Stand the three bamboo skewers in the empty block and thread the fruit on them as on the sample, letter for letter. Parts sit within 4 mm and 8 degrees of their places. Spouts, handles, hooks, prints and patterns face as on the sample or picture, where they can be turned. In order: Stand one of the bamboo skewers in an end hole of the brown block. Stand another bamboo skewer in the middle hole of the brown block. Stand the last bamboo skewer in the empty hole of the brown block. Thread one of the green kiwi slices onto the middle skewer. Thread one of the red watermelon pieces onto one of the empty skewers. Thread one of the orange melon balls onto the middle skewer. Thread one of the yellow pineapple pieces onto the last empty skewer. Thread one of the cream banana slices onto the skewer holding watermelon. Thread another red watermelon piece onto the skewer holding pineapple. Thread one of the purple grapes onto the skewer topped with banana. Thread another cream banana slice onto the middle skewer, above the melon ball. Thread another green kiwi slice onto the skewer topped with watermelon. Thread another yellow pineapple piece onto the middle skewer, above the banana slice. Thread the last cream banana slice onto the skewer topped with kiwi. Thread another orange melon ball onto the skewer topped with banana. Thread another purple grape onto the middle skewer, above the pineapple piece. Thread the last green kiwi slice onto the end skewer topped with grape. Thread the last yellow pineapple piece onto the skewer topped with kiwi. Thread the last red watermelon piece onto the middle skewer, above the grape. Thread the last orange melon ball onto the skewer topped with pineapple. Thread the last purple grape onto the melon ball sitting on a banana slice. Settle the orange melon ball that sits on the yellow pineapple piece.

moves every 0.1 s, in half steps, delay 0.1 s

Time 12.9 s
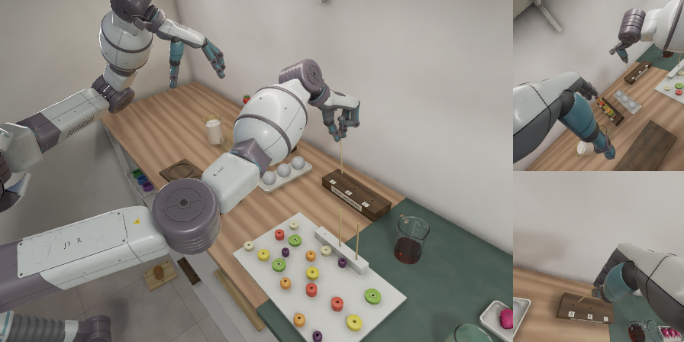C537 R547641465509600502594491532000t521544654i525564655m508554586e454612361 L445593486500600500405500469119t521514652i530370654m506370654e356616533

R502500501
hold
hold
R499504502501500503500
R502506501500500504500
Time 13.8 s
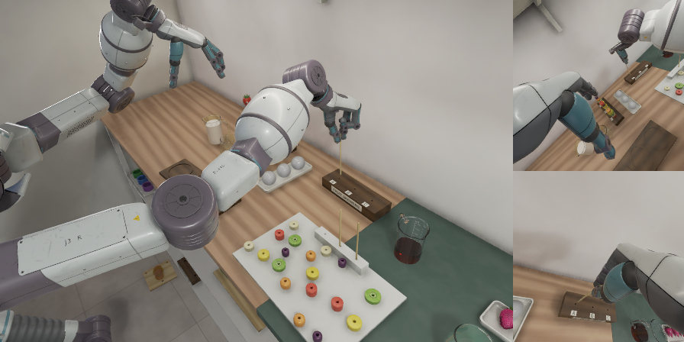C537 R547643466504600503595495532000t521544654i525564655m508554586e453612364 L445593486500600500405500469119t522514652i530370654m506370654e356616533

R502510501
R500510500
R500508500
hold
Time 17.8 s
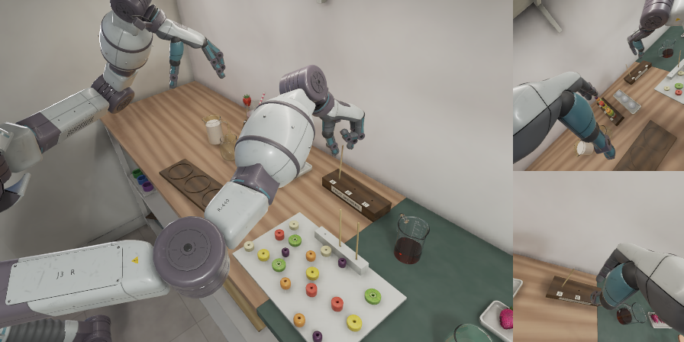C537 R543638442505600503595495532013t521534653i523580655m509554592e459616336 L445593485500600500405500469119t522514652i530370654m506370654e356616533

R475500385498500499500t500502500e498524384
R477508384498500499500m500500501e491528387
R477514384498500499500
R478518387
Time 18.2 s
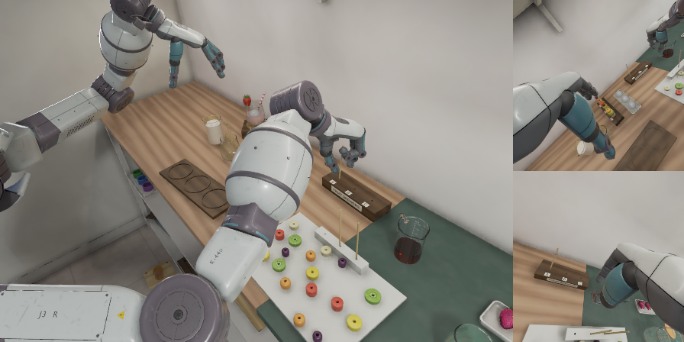C537 R538637419507600503595492532010t521536653i523580655m509554592e459621312 L445593486500600500405500469119t521514652i530370654m506370654e356616533

R479518394500500500500
R483516416
R487512443498500499500
R493506474
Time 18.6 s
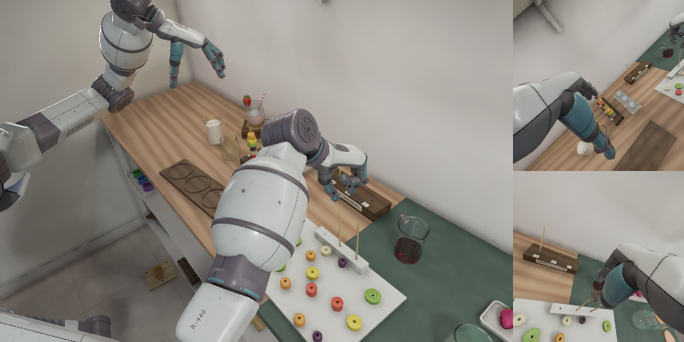C537 R535640398509600503595491531010t521536653i523580655m509554593e455624290 L445593485500600500405500469119t521514652i530370654m506370654e356616533

hold
R500502500
hold
R501500498
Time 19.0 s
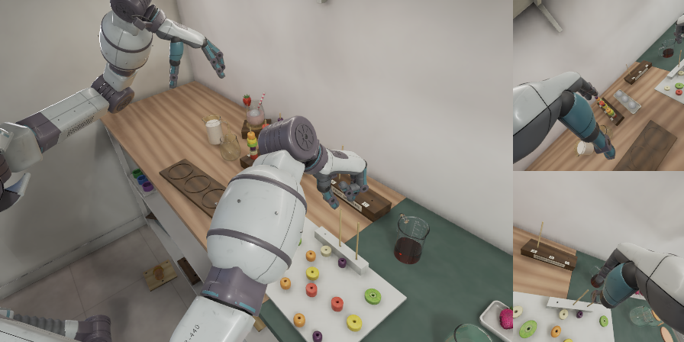C537 R534641395509600502594491532010t521536653i523580655m509554593e454625287 L445593486500600500405500469119t521514652i530370654m506370654e356616533

hold
hold
R501500498
hold
hold
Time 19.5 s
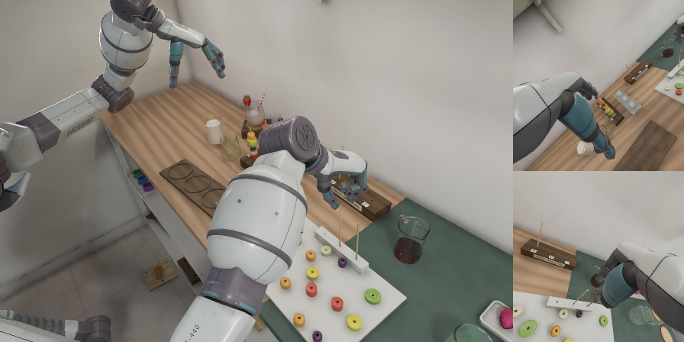C537 R534641395509600502594491532010t521536653i523580655m509554593e454625287 L445593486500600500405500469119t521514652i530370654m506370654e356616533

hold
R501516507502500501500
R500534513
R500548513
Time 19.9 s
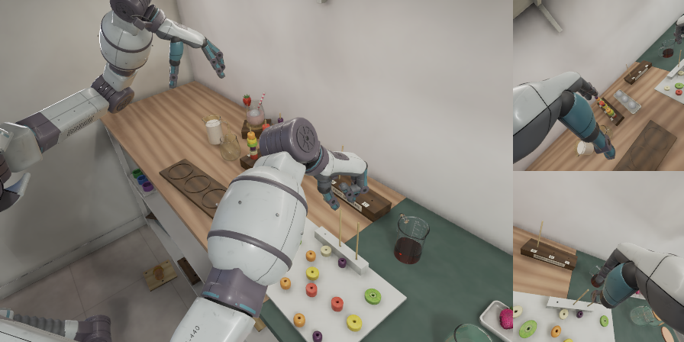C537 R534643395508600503595491531010t521536653i523580655m509554593e454625287 L444592486500600500405500469119t521514652i530370654m506370654e356616533

R500546509500498500500
R500542504
R500536500
R500520500
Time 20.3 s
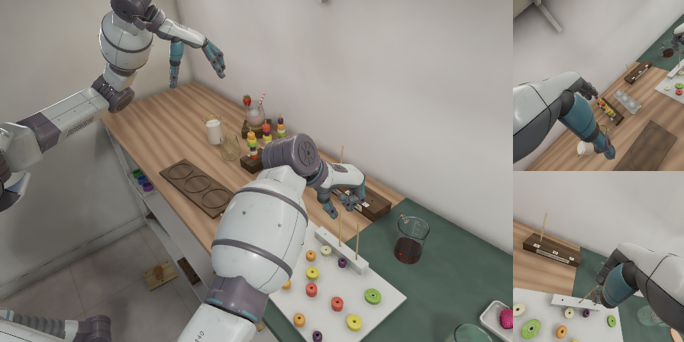C537 R534652397508600503594492532010t521536653i523580655m509554593e453629287 L445593486500600500405500469119t522514652i530370654m506370654e356616533

hold
R500500500
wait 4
R497502501
hold
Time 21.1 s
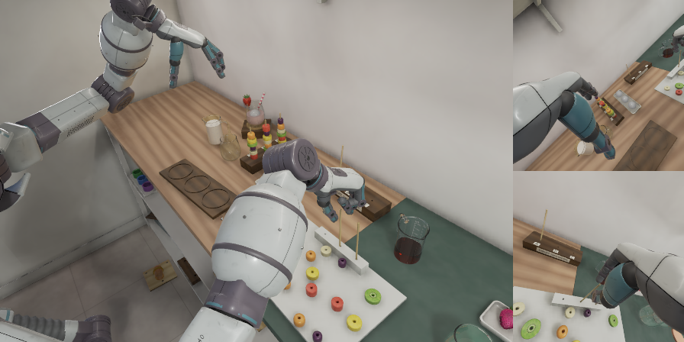C537 R534654397508600503594491532010t521536653i523580655m509554593e453631287 L445593486500600500405500469119t521514652i530370654m506370654e356616533

R500500500
hold
hold
Rt500503500i501495500
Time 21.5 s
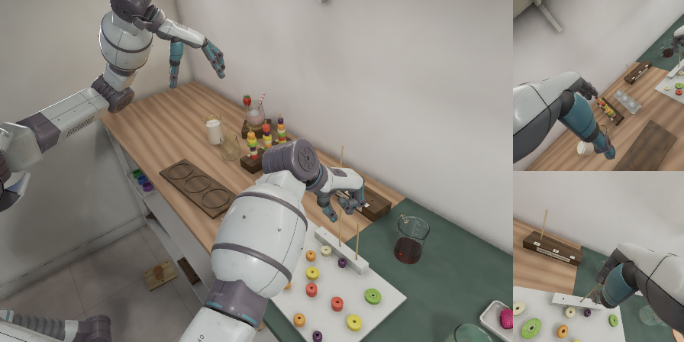C537 R534654397508600503594491532010t521536653i523580655m509554593e453631287 L445593486500600500405500469119t521514652i530370654m506370654e356616533

R501500498t500505500i501494500
Ri501494500
Rt500504500i501494500
Rt500504500i501494500
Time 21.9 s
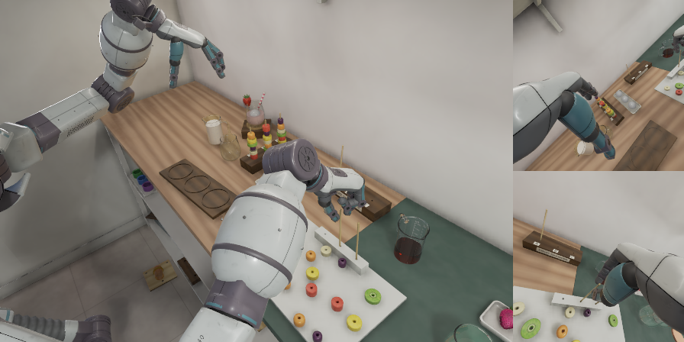C537 R534654397508600503594491532002t522541653i524574655m509554593e453631287 L445593486500600500405500469119t522514652i530370654m506370654e356616533

Rt500504500i501494500
Rt500504500i501494500
Rt500504500i500495500
Rt500505500
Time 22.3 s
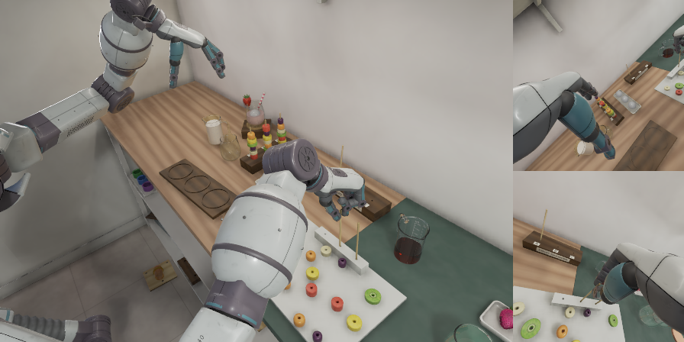C537 R534654397508600503594491532000t522545653i525568656m509554593e453631287 L445593486500600500405500469119t521514652i530370654m506370654e356616533

Rt500503499i500496499m500500499
Ri500495498m500500497
Ri501495498m500499496
R500498500m500500496
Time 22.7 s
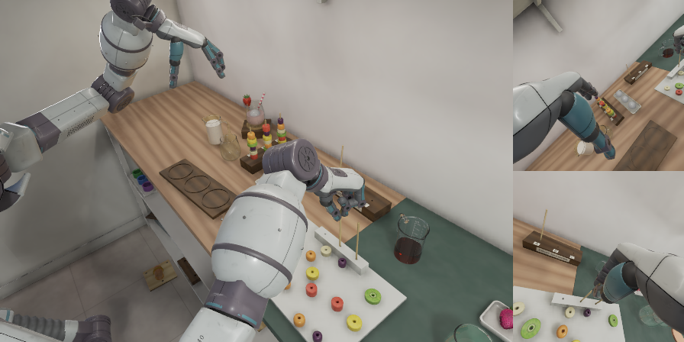C537 R534654397508600503594491532000t521545653i525566655m509554591e453631287 L445593486500600500405500469119t522514652i530370654m506370654e356616533

R500482500m500500496
R501460503
R504434509
R508422520
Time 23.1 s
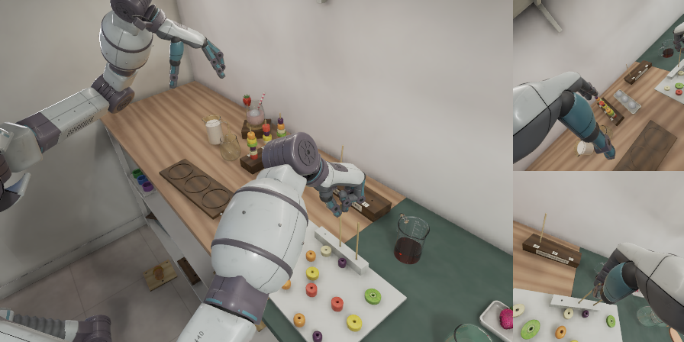C537 R534649397508600503594491532000t521545653i525566655m509554587e453629287 L445593486500600500405500469119t521514652i530370654m506370654e356616533

R520440549
R532470578t501504499i500497500m500501499
R539498597
R542506601
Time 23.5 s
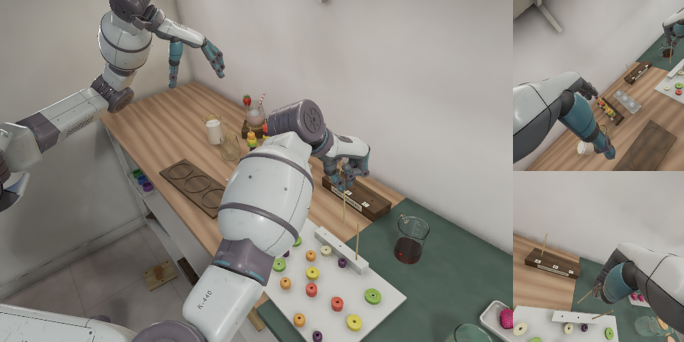C537 R539638408508600503594492532000t521545653i525566655m509554586e457622298 L444592485500600500405500469119t522514652i530370654m506370654e356616533

R540508600e513492609
R539506597e508492610
R537508596
R539508597
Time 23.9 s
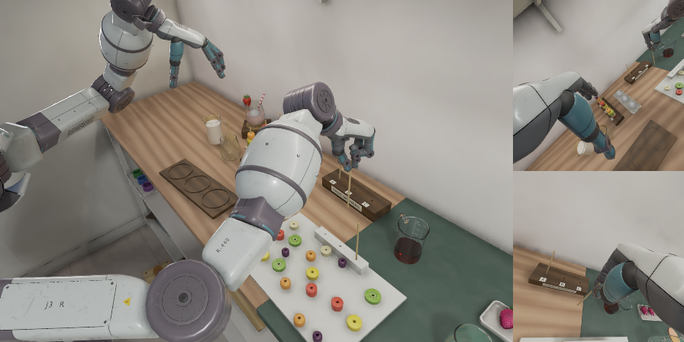C537 R547640428507600502594493532000t521545653i525566655m509555586e460620321 L445593486500600500405500469119t522514652i530370654m506370654e356616533

R540508596
R537508589
R528506571
R519502546
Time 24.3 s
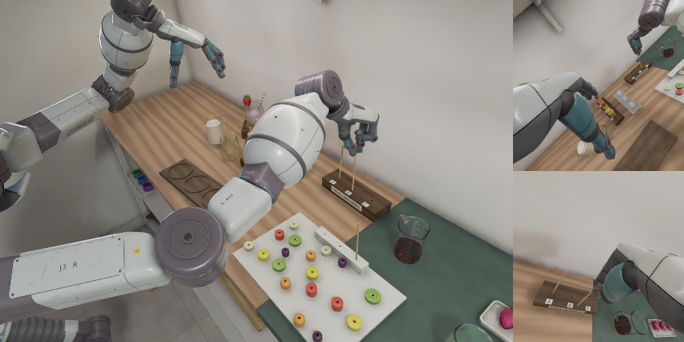C537 R554641447507600502594493532000t521545653i525566655m509555586e458615344 L445593486500600500405500469119t522514652i530370654m506370654e356616533

R509502521
hold
hold
hold
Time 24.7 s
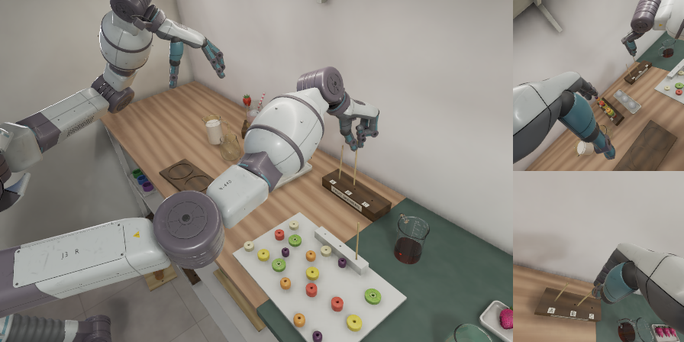C537 R556641451508600503594492532000t521545653i525566655m509555586e457613353 L445593486500600500405500469119t521514652i530370654m506370654e356616533

R502506501503500499500
R503510499505500498500
R505516496507500499500
R505518496507500499500
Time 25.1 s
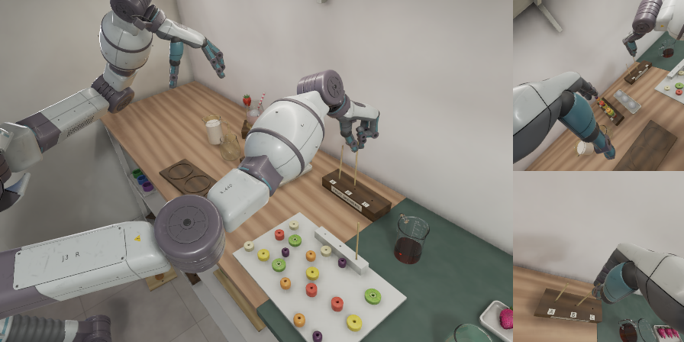C537 R556643451509600505594490532000t521545653i525566655m509555586e457614351 L444593486500600500405500469119t521514652i530370654m506370654e356616533

R504516497507500499500
R501512498
R500508500
hold
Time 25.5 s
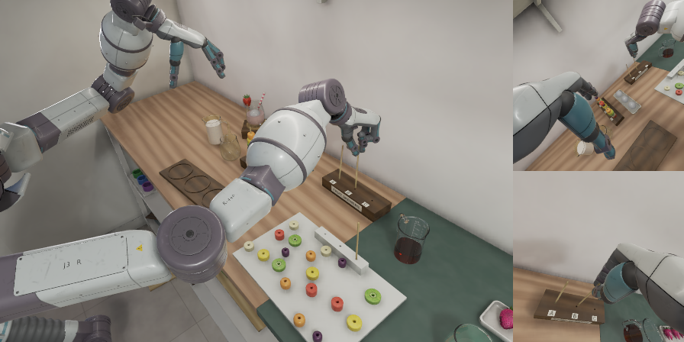C537 R557646451509599509594489532000t521545653i525566655m509555586e457617348 L445593486500600500405500469119t521514652i530370654m506370654e356616533

hold
hold
R501502498
R499502497
R499504497
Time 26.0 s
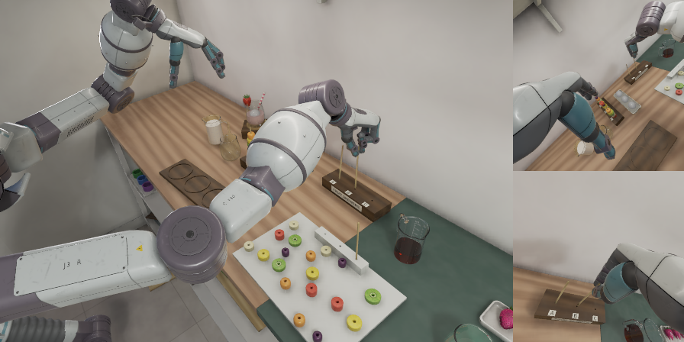C537 R557646451509599509594489532000t521545653i525566655m509555586e457618348 L445593486500600500405500469119t521514652i530370654m506370654e356616533

R498506499
R499508502
R499508502
R500506500
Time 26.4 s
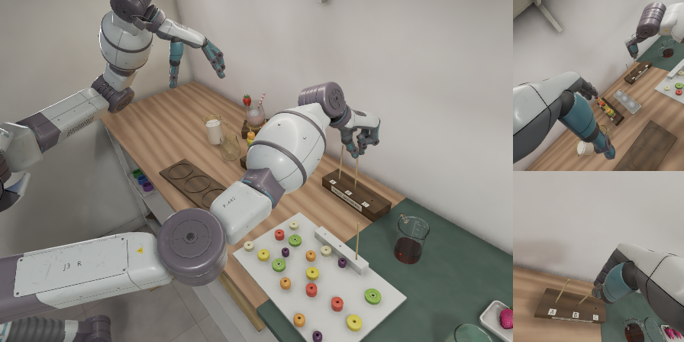C537 R557647451509599509594489532000t521545653i525566655m509555586e458618347 L445593486500600500405500469119t521514652i530370654m506370654e356616533

hold
hold
hold
R500510500
R500522500
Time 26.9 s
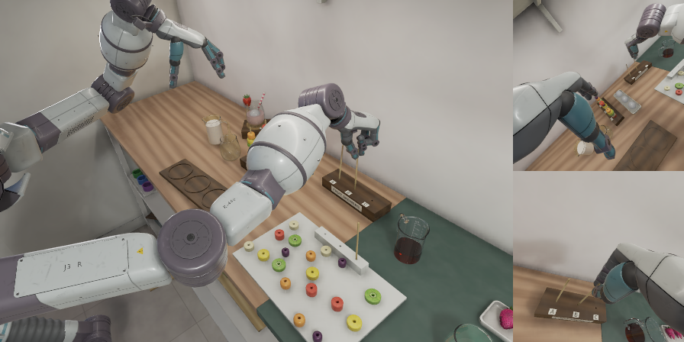C537 R557648450509599509594489532000t521545653i525566655m509555586e458619347 L445593486500600500405500469119t522514652i530370654m506370654e356616533

R500530500
R502526501
R500516500
hold
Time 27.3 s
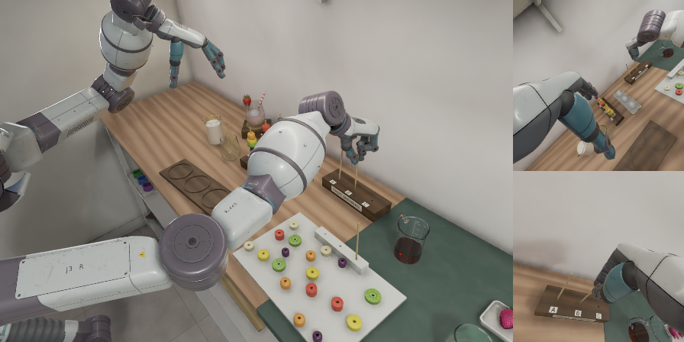C537 R557653450509599509594489532000t521545653i525566655m509555586e457621347 L445593486500600500405500469119t522514652i530370654m506370654e356616533

hold
hold
Rt501503499i501498499
R502498501t500501500i500499500
Rt500499500i500501500
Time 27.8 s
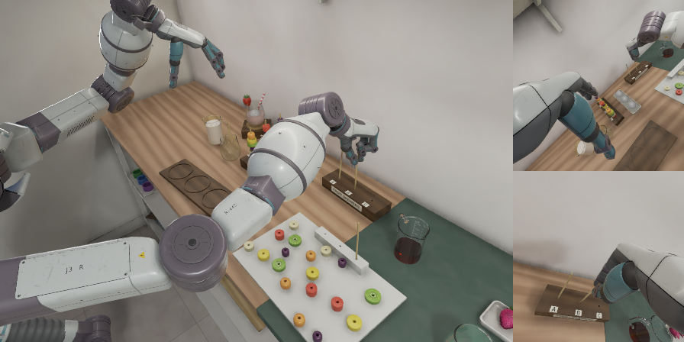C537 R557653450509599509594489532000t521545653i525566655m509555586e457622347 L445593486500600500405500469119t522514652i530370654m506370654e356616533

hold
Rt500499500i500501500
R498496499t500499500
R498480499t500497500i499503500
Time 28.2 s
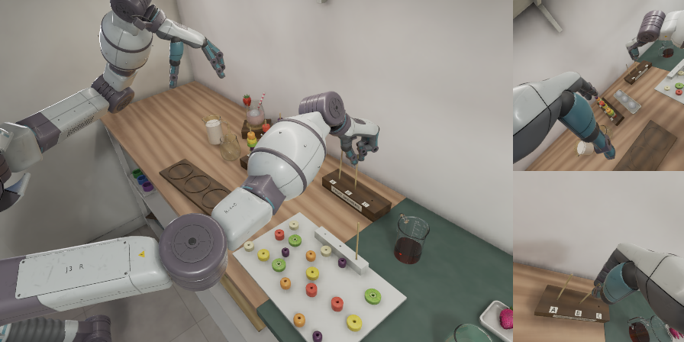C537 R557653451509599509594489532000t521544653i525567656m509555586e457621347 L445593486500600500405500469119t521514652i530370654m506370654e356616533

R499460493t500493500i499508500m500500502e501488498
R493444467t500491500i498512500m500500504
R486440436497500501500m500500505
R482450409t500497500m500500503
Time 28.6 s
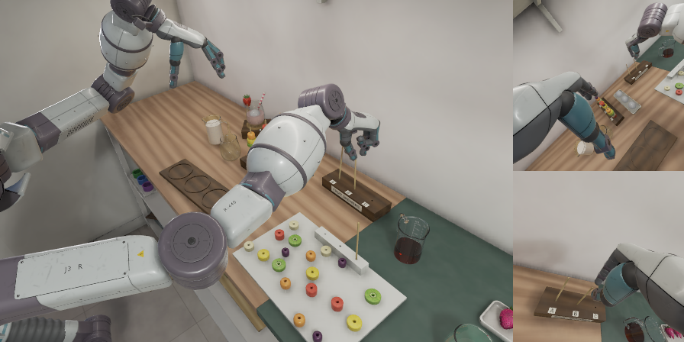C537 R556646449509599509594489532006t521538653i524574655m509555588e458619345 L445593486500600500405500469119t521514652i530370654m506370654e356616533

R480464397497500501500t500501500i500502499m500500502
R477480389i500500499m500500502
R476484390496500503500
R476492390496500503500
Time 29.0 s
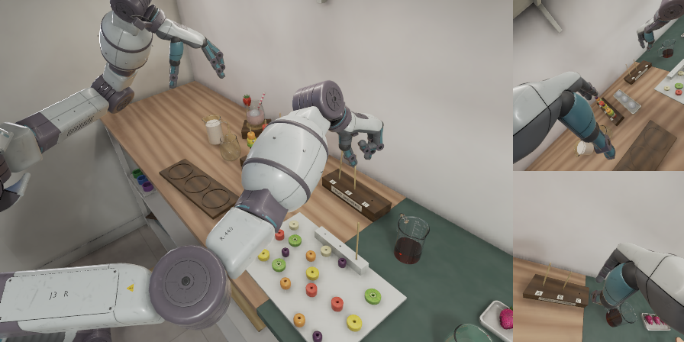C537 R552638429510599507594488532010t521536653i523579655m509555591e460619324 L445593485500600500405500469119t522514652i530370654m506370654e356616533

R476496390496500503500e489514400
R475506388496502503500e485518400
R477512389496500503500e481516402
R476516390496500503500
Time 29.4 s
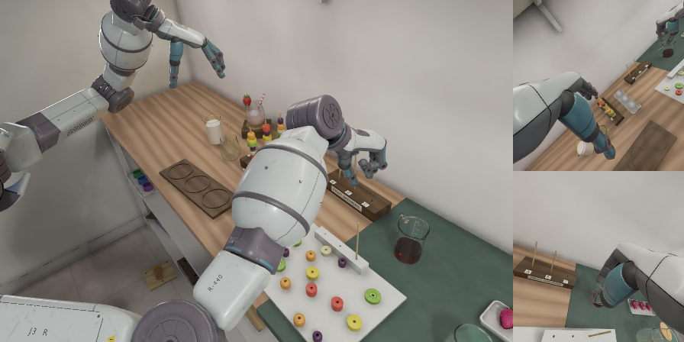C537 R547637407510599505594489531010t521537653i523579655m509555592e458622303 L445593486500600500405500469119t521514652i530370654m506370654e356616533

R477518398496500503500
R483516421
R488512446
R493506474
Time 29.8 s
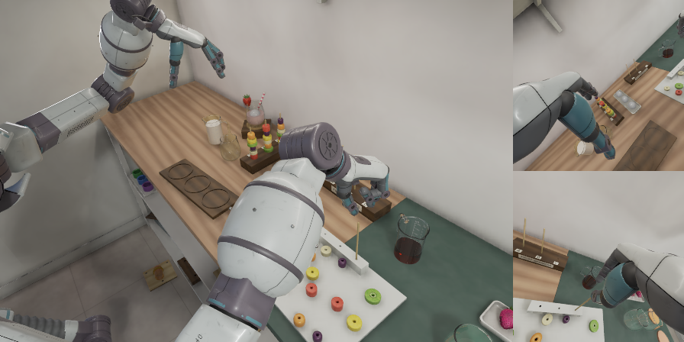C537 R543640386509600503594490531010t521537653i523579655m509555592e453624284 L445592485500600500405500469119t521514652i530370654m506370654e356616533

R498502490
hold
hold
R501518507
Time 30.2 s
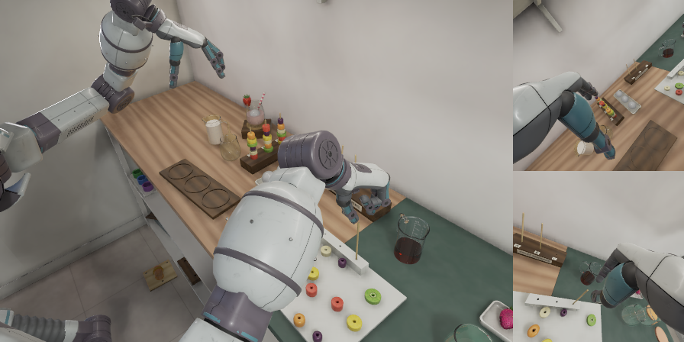C537 R542641383509600503594491532010t521537653i523579655m509555592e452625281 L445593486500600500405500469119t521514652i530370654m506370654e356616533

R500534513497500501500
R500548513
R501546507
R499544502
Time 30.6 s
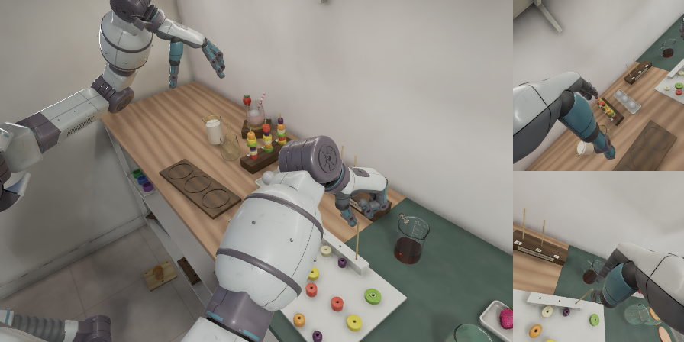C537 R542646385508600502594492532010t521537653i523579655m509555592e452627282 L445593486500600500405500469119t521514652i530370654m506370654e356616533

R500534500
R500520500
R500508500
hold
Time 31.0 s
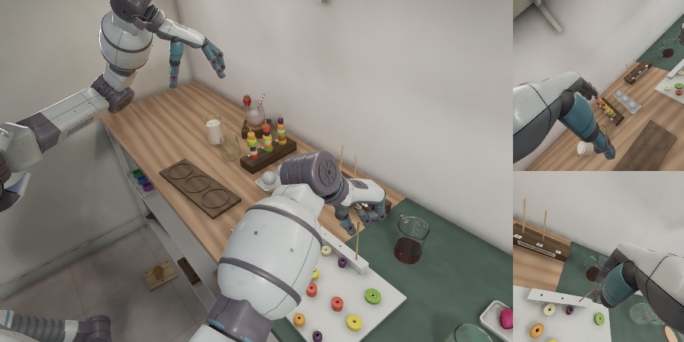C537 R542654385508600502594492532010t521537653i523579655m509555592e451630282 L445593486500600500405500469119t522514652i530370654m506370654e356616533

hold
Rt500504500i500498500
Rt500505500i500496500
Rt500505500
Rt500505500i500496500
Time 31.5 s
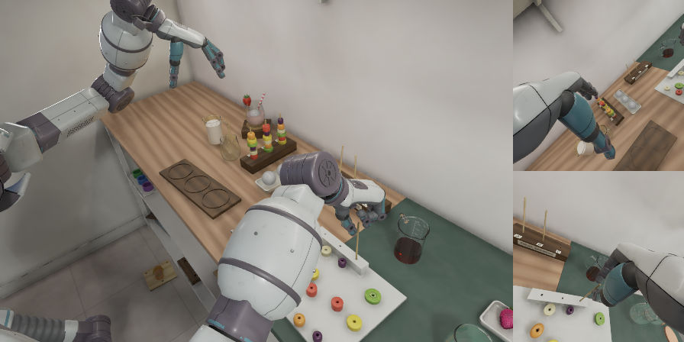C537 R542654385508600502594492532005t521540653i524577655m509555592e451630282 L445593486500600500405500469119t522514652i530370654m506370654e356616533

Rt500505500i500496500
Rt500505500i500496500
Rt500505500i500496500
Rt500505500i500496500
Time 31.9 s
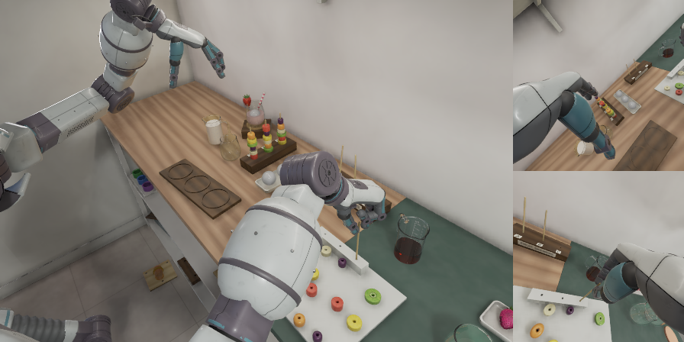C537 R542654385508600502594492532000t521546653i524572655m509555592e451630282 L445593486500600500405500469119t521514652i530370654m506370654e356616533

Rt500505500i500496500
Ri501495500
Rt500501499i500499499
Rt501503498i501497498m500499498
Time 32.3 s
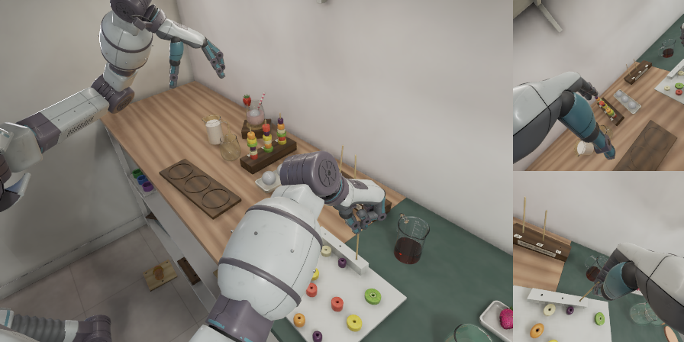C537 R542654385508600502594492532000t521550654i524569656m509555592e451630282 L445593486500600500405500469119t521514652i530370654m506370654e356616533

Rm500500496
Rt501505499i501495499
Rm500500496
Rm500500497
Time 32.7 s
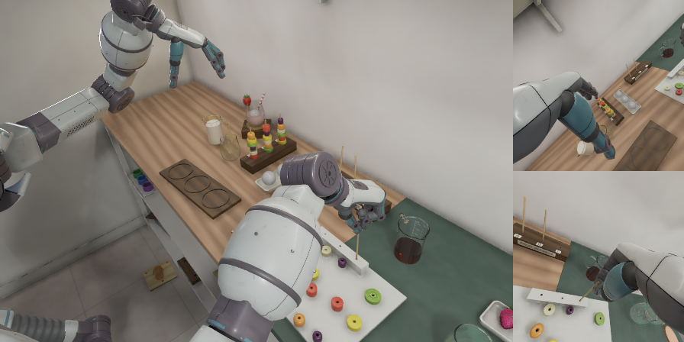C537 R542654385508600502594492532000t521551653i525569655m509555589e451630281 L445593486500600500405500469119t521514652i530370654m506370654e356616533

hold
hold
Rm500500499
hold
